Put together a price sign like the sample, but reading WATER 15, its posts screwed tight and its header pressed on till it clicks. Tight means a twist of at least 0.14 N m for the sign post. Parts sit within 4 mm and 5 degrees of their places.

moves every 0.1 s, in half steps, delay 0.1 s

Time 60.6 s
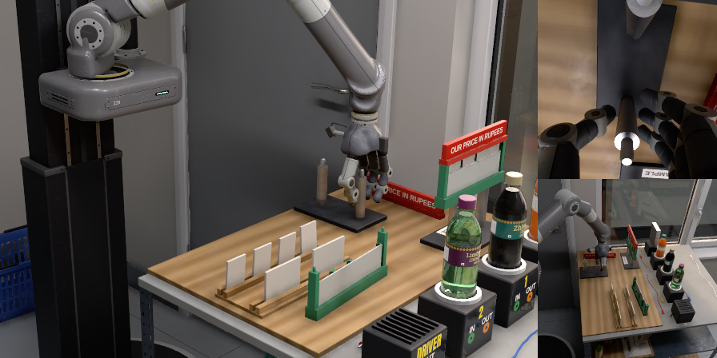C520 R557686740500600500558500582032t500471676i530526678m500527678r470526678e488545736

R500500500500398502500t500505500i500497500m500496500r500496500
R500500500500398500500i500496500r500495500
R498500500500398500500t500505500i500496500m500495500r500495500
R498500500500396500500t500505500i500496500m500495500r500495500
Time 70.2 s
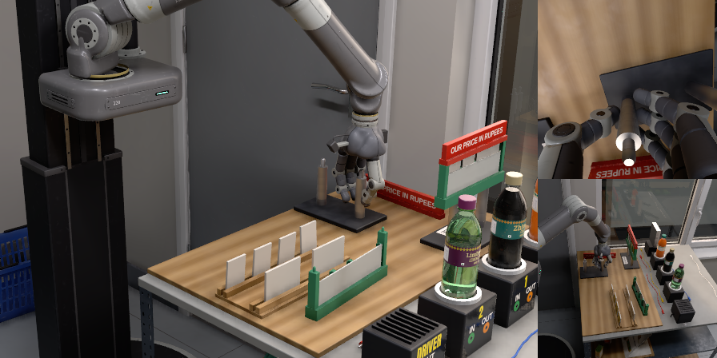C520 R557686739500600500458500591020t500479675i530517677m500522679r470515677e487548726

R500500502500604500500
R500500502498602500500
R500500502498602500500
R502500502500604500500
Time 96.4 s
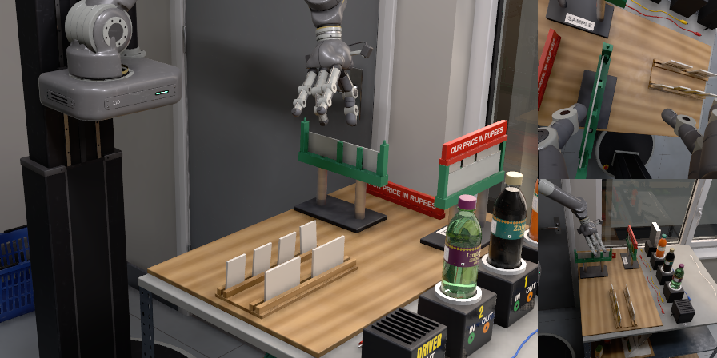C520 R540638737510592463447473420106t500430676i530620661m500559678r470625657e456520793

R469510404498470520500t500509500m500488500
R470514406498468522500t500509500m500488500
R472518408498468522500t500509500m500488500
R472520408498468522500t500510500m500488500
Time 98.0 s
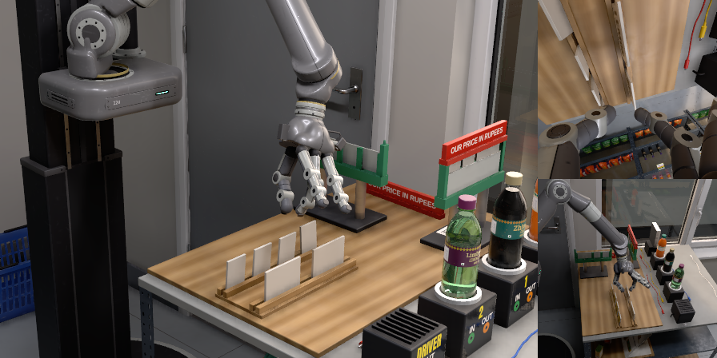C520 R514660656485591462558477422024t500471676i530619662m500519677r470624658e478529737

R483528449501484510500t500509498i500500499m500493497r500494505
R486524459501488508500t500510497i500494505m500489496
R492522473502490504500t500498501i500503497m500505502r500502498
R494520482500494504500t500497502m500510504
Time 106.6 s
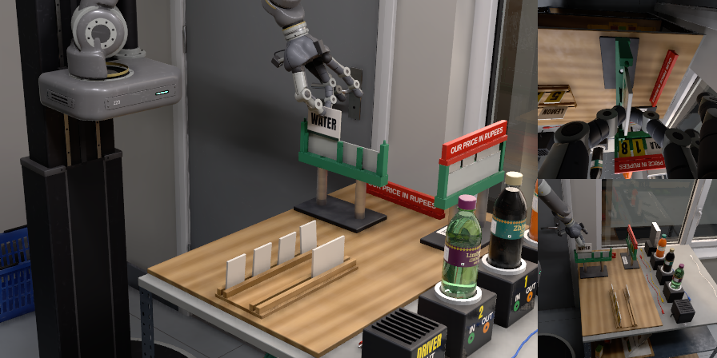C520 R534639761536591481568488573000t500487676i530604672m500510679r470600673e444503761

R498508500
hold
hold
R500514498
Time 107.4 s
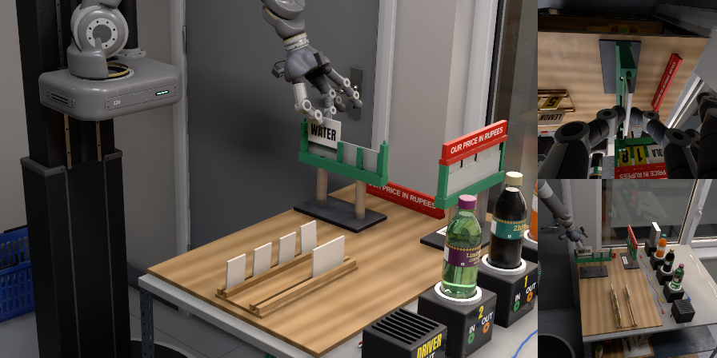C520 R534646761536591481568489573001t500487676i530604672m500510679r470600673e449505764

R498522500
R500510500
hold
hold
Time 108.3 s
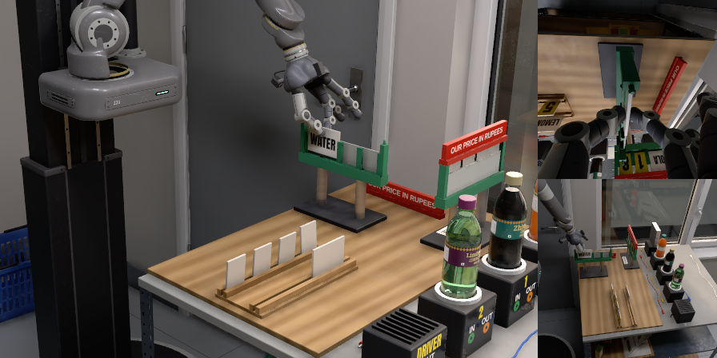C520 R534651761536591481568488573001t500487676i530604672m500511679r470600673e452508766

Rt500498500m500501500
Rt500497500m500503500
Rt500496500m500504500
Rt500493500i500506496m500508500r500507496
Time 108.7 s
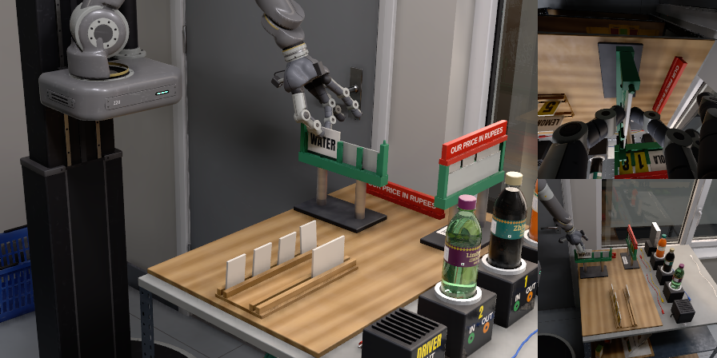C520 R534651761536591481568488573005t500484676i530604672m500513679r470600673e452508766

Ri500513491m500508499r500516491
Ri500513491r500518489
Ri500513490m500503499r500516489
Ri500509492m500501500r500510492
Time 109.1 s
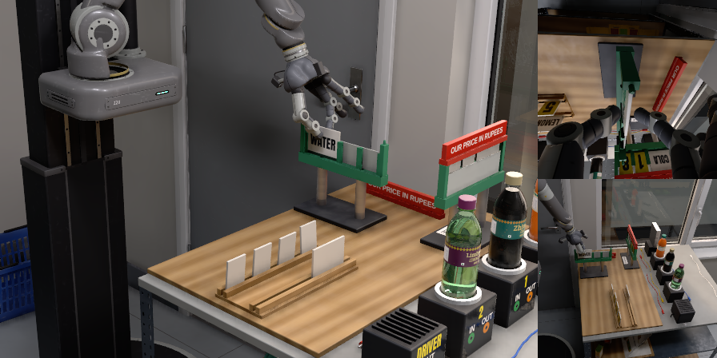C520 R534651761536591481568488573019t500478676i530616664m500520678r470615664e452508766

R500488498i500507494r500507495
R500470498
R495456490500504500500r500502498
R490454473502512502500
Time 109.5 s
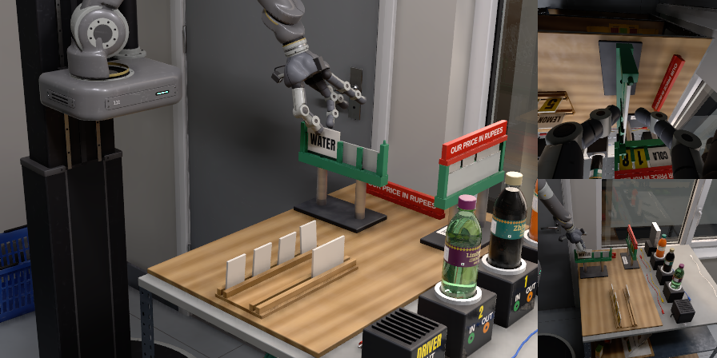C520 R534647761536591481568488573020t500478676i530624657m500521678r470624658e450506765

R481468447504520504500t500498500m500501500r500502498
R475488424507528505500
R470504410507536505500
R468514407507540505500
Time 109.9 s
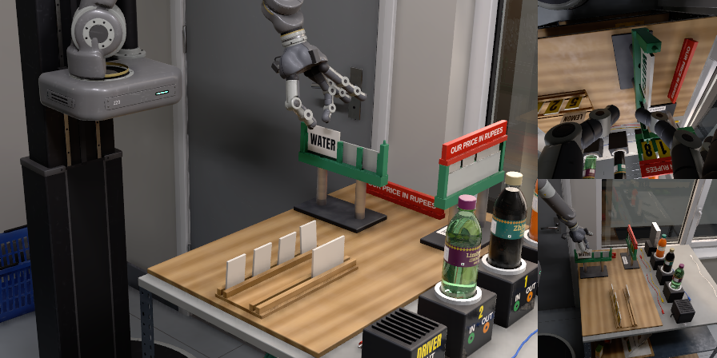C520 R529641747530593478580488559022t500476676i530624657m500522678r470623659e444502758

R468518409507540505500
R470520408505542506500t500500499
R470522408502544504500e521512490
R470522410500546504500
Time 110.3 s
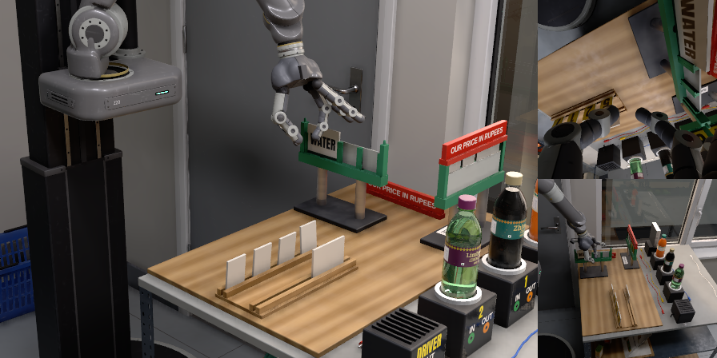C520 R522645726519595475595489529022t500476676i530624657m500522678r470623659e446503752

R470522412500546504500
R470526410498546504500
R470528410496546502500
R470528410496546502500
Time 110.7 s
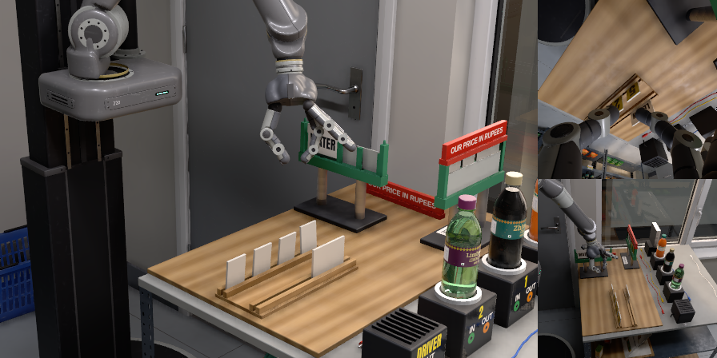C520 R515651706506595470599492494022t500476676i530624657m500522678r470623659e452507748

R470528410494544501500
R470530410492542501500
R470532414492540501500
R471532418492538501500
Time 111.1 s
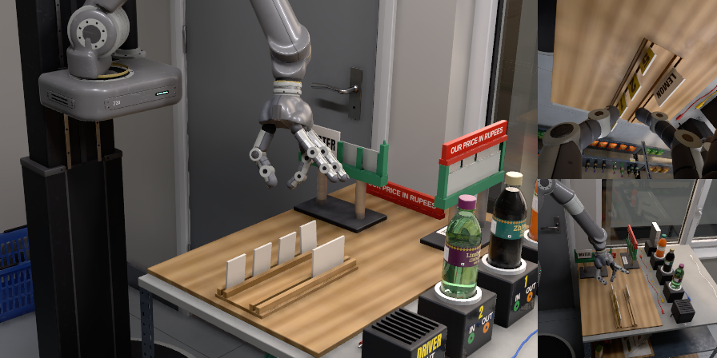C520 R508658686494594466592492461022t500476676i530624657m500522678r470623659e462513744

R473530424490534499500
R478528432490530499500
R481528443492524499500
R484526453494518501500
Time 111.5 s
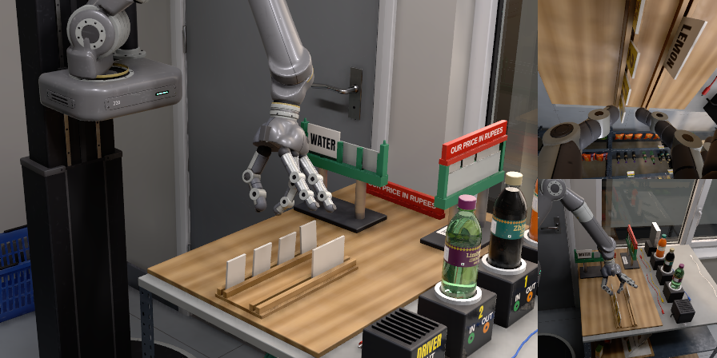C520 R502665670485592463578489439022t500476676i530624657m500522678r470623659e471521739

R489522463494514501500
R492520477496510498500
R495516488498506498500
hold
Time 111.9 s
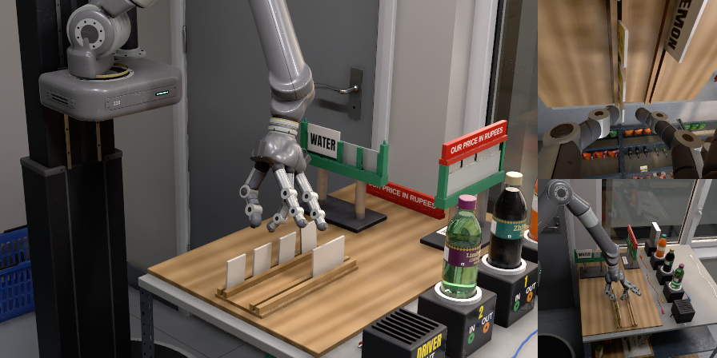C520 R499670662481591462572486432022t500476676i530624657m500522678r470623659e476527736

hold
hold
R500500500
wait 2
R502500500
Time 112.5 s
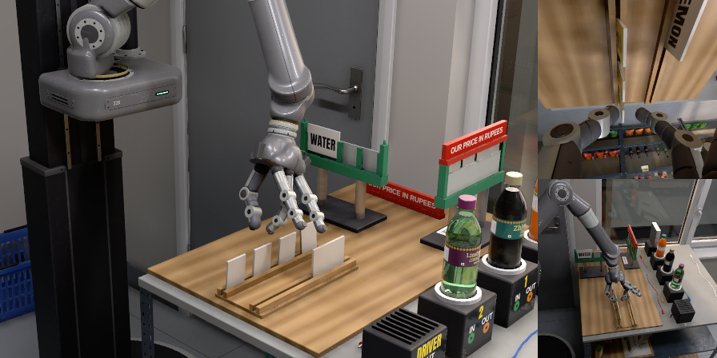C520 R499670662481591462571486431022t500476676i530624657m500522678r470623659e477528735

hold
hold
hold
R498514500
R498528500
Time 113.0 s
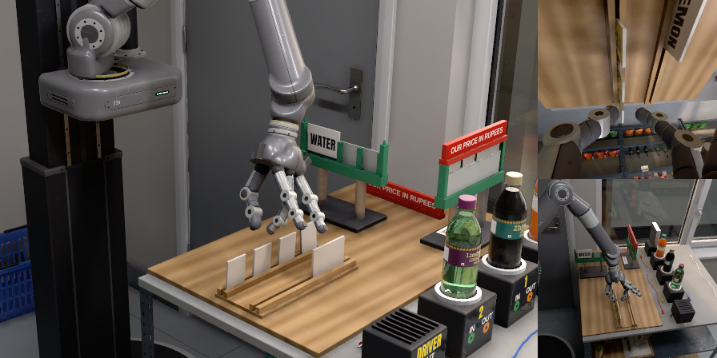C520 R499671662481591462571486431022t500476676i530624657m500522678r470623659e477528735

R500536502
R500540502
R500538500
R500532500
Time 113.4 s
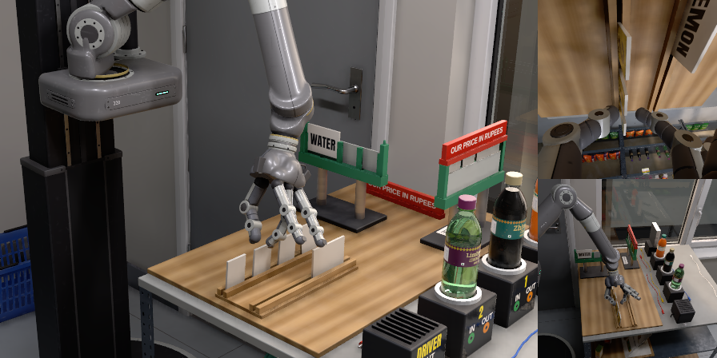C520 R499678662481591462571486431022t500476676i530624657m500522678r470623659e481534734

R500524500
R498516500
R498508500
hold
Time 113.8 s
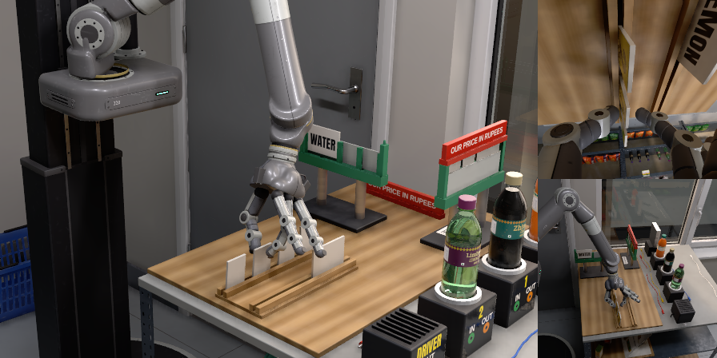C520 R499684662481591462571486431022t500476676i530624657m500522678r470623659e484538734

R500500500
Rt500503500m500495500r500502498
Rt500504500
Rm500495500
Rt500504501m500495500
Rt500504500m500495500
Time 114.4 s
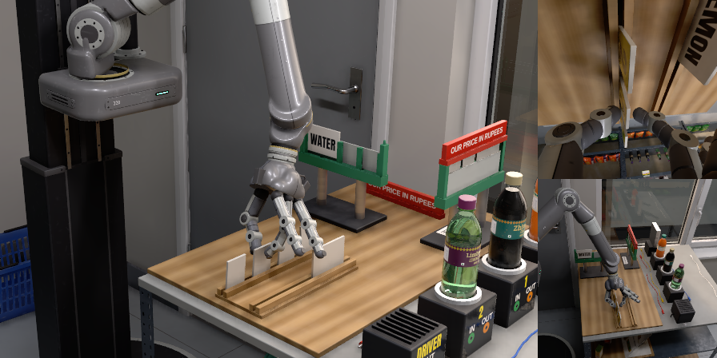C520 R499684662481591462571486431015t500479676i530624657m500518678r470622659e484538734

R500500500t500505500m500495500
Rt500505500m500494500
Rt500505500m500494500
Rt500505500m500495500
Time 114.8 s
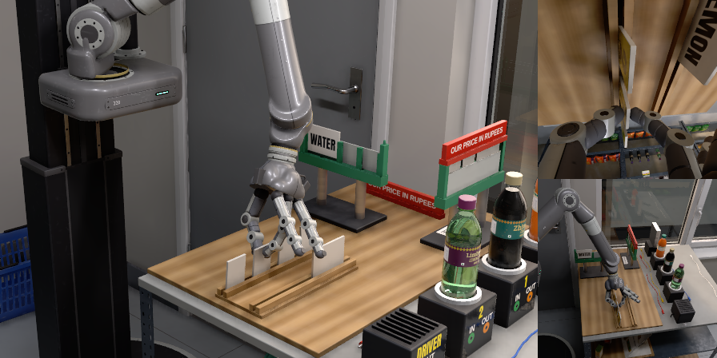C520 R499684662481591462571486431005t500484676i530624657m500512678r470622659e484538734

Rt500501499m500497498r500502498
Rt500504498i500495504m500492496r500499500
Ri500493506r500495504
R500498500t500505498i500492506m500492497r500494505
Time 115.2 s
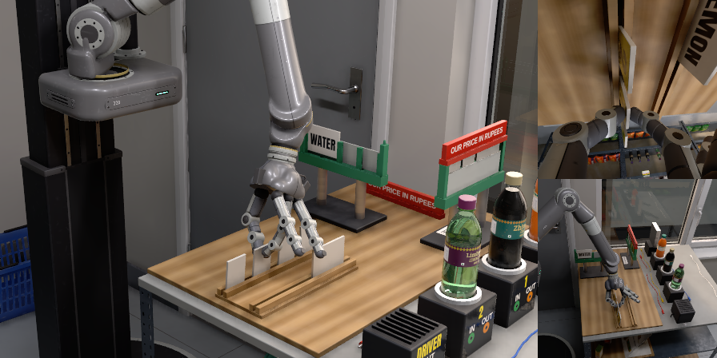C520 R499684662481591462571486431001t500485676i530623658m500510678r470621661e484538734

R500486500t500505498i500492506r500496503
R500472500i500492506r500497502
R500464500i500492505
R500460500i500492505r500497502
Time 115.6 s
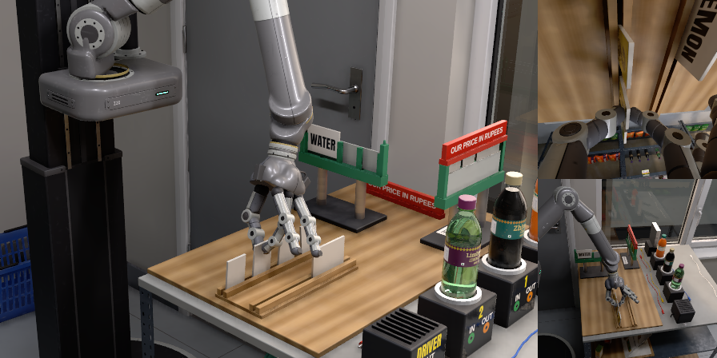C520 R499681662481591462571486431001t500485676i530614666m500510678r470613667e482536734

R500464500i500492505r500496503
R500472500i500492504r500496503
R500486500
Ri500496502r500501499
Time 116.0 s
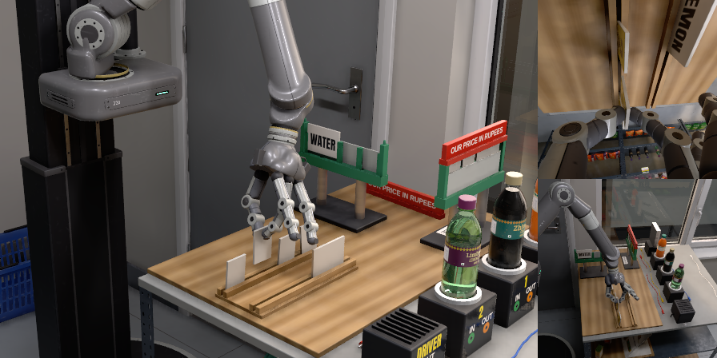C520 R499673662481591462571486431001t500485676i530604672m500509678r470609669e478530735

R500500500
hold
R500496500500498500500r500499501
R500478500502494500500r500497502
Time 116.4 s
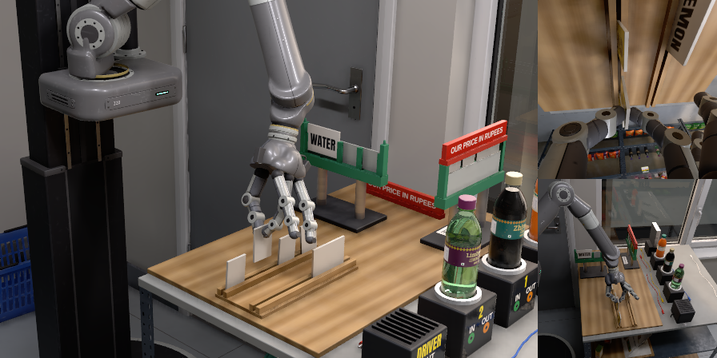C520 R499673662481591462571486431001t500485676i530600673m500509678r470610669e478530735

R500456502504488502500
R500434504504484502500r500501499
R503422508506478499500r500501499
R510412517508472499500r500499500
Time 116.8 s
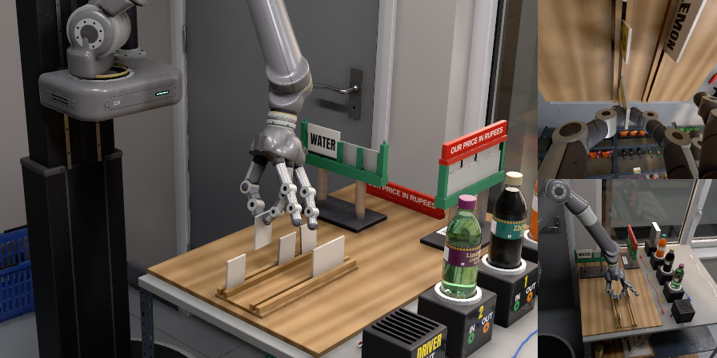C520 R500664663484591462577488438001t500485676i530600674m500509678r470607671e471523735

R514406525508470501500
R521408536510468501500r500496502
R526416546508464499500r500495502
R531424555508462499500
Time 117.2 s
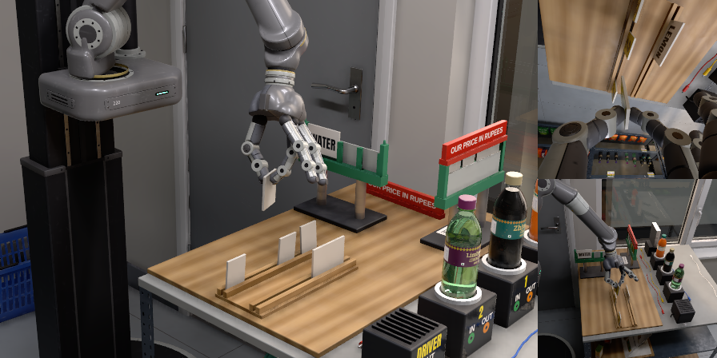C520 R503644669493594466590491457001t500485676i530600674m500509678r470606671e454509737

R536432565508462499500r500496502
R542446570506462499500
R547456576504462498500
R550466582504462496500
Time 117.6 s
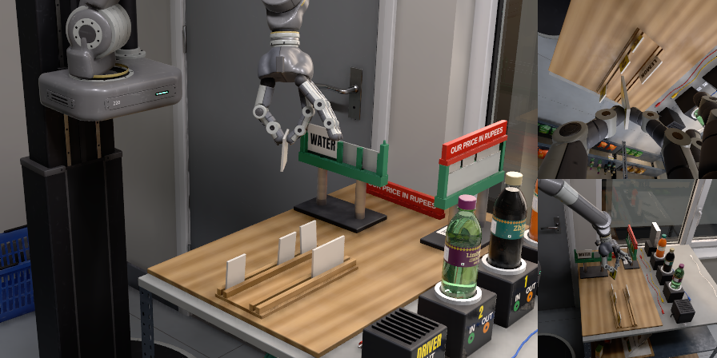C520 R511628683504595470599491485001t500485676i530600674m500509678r470601673e440501741

R548476584502460496500
R550484584502460496500
R552490586502462496500
R552498588500462496500
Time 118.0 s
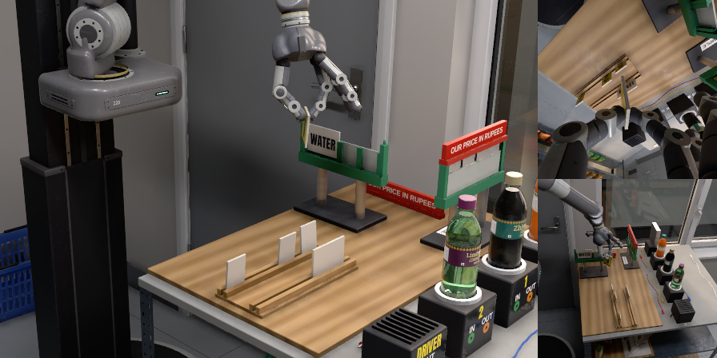C520 R523622702516595474598488516001t500485676i530600674m500509678r470600674e435499744

R550504588497462494500
R550510586497462494500
R548516584495464494500
R548520582495466494500
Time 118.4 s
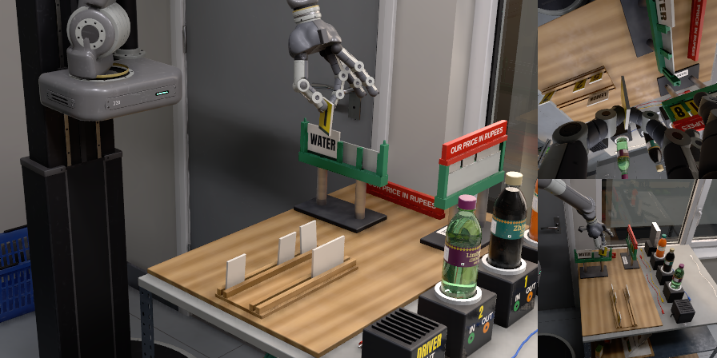C520 R534623721526594478589486544001t500485676i530600674m500509678r470600674e437500747

R545522580495468492500
R540526571495472492500
R536528561497478494500
R528530546498482496500
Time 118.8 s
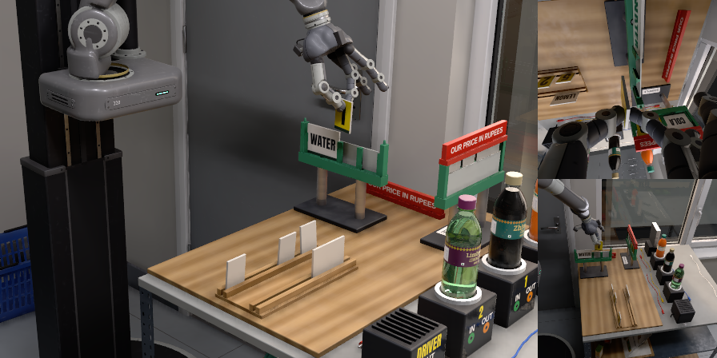C520 R545628739535592481574485565001t500485676i530600674m500509678r470600674e444502751

R519532532498486496500
R508532517
R500528504
R500514498
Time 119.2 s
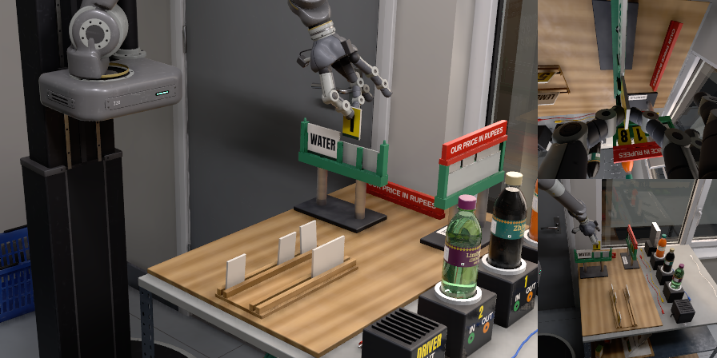C520 R549635747538591483567485572001t500485676i530600674m500509678r470600674e450505753

R500504496500500500500
hold
hold
hold
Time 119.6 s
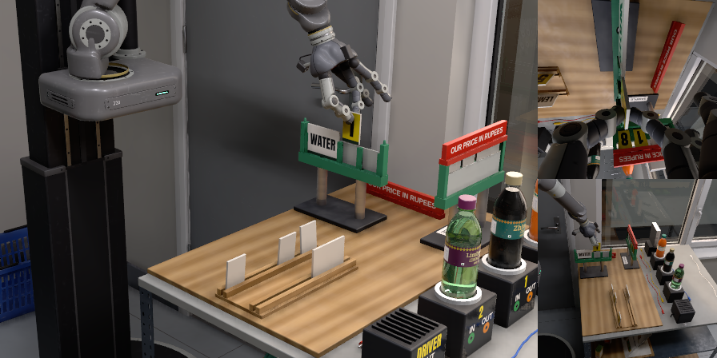C520 R549637747539591484567484572001t500485676i530600674m500509678r470600674e451506754

R498502500498500500500
R498508500
R500512500
R500514500
R500512500
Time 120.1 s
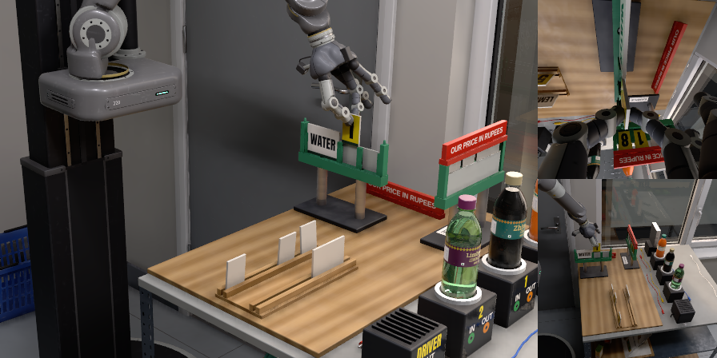C520 R549639747538591483567485572001t500485676i530600674m500509678r470600674e452507755

R498508500
hold
hold
hold
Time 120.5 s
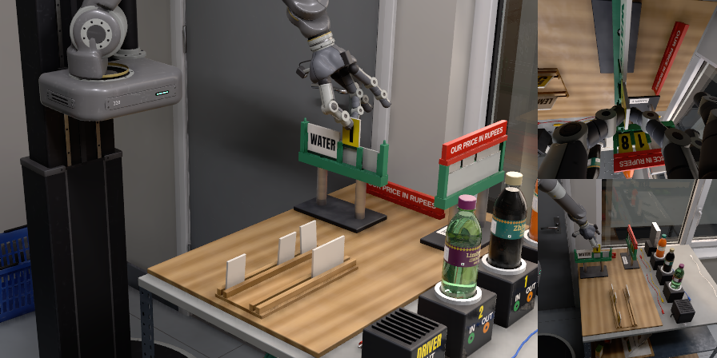C520 R549641747538591483567485572001t500485676i530600674m500509678r470600674e454507755

R500514500
R500530500
R500538500
R500538500
R498530498
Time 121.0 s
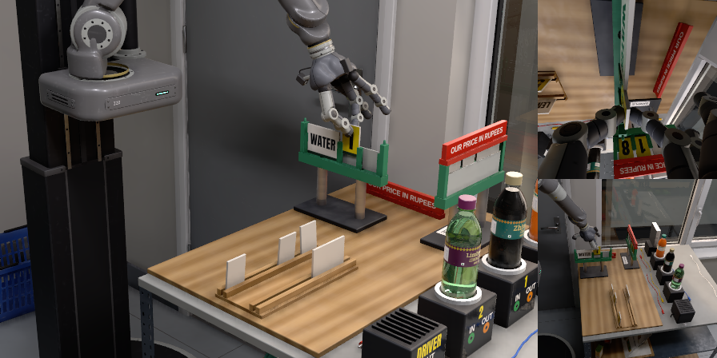C520 R549646747538591483567485572001t500485676i530600674m500509678r470600674e457510757

R498522498
R500510500
hold
hold
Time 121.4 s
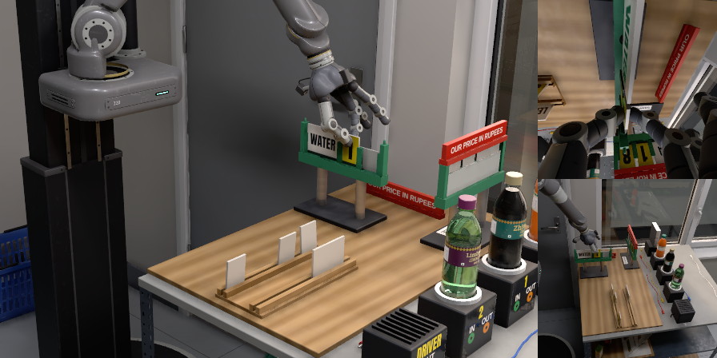C520 R549651747538591483567485572001t500485676i530600674m500509678r470600674e460512759

hold
Rt500503499m500496499
Rt500499500m500499500
Rt500498500m500501500
Rt500497500m500503500
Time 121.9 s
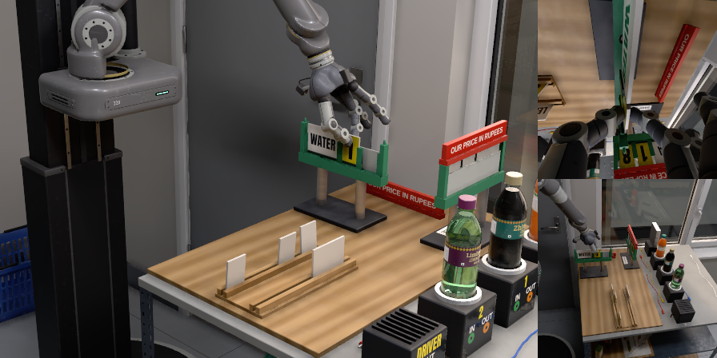C520 R549651747538591483567485572002t500485676i530600674m500510679r470600674e460512759

Rt500496500m500504500
Rt500493500i500507496m500510500r500507496
Rt500495500i500514491r500515491
Ri500519488r500519488
